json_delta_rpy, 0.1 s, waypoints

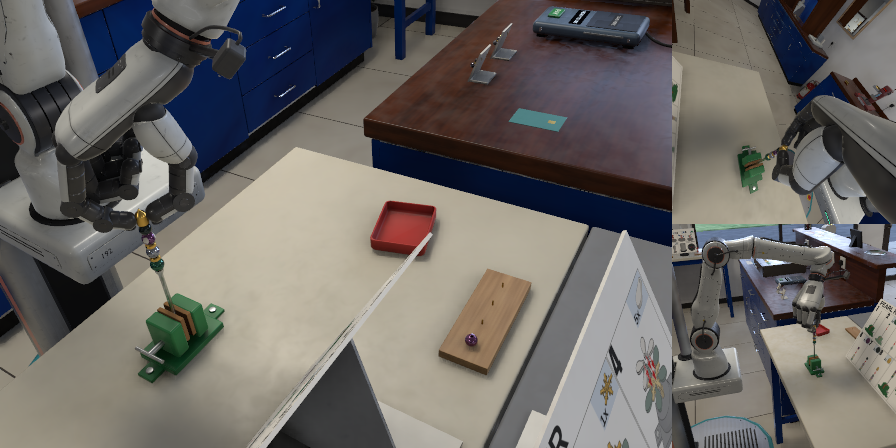R 495 -156 187, -1 0 -100, -64 -77 1, 0, tips 24 49 154, 26 80 157, 9 61 104, -14 57 93, -30 56 84. Camera 992 -451 579, -49 62 -61, 82 57 -8

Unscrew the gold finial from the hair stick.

{"arm": {"position": {"x": -0.2, "y": -2.5, "z": 0.5}, "rotation": {"roll": 0.3, "pitch": -0.3, "yaw": 34.1}, "thumb": {"thumb_x": 1.1, "thumb_y": 6.0, "thumb_z": -2.1}, "index": {"index_x": 1.0, "index_y": -4.4, "index_z": -2.5}, "middle": {"middle_x": 0.0, "middle_y": 0.1, "middle_z": -6.9}, "ring": {"ring_x": 0.0, "ring_y": -0.1, "ring_z": -5.8}, "little": {"little_x": 1.0, "little_y": 1.1, "little_z": -5.8}}}
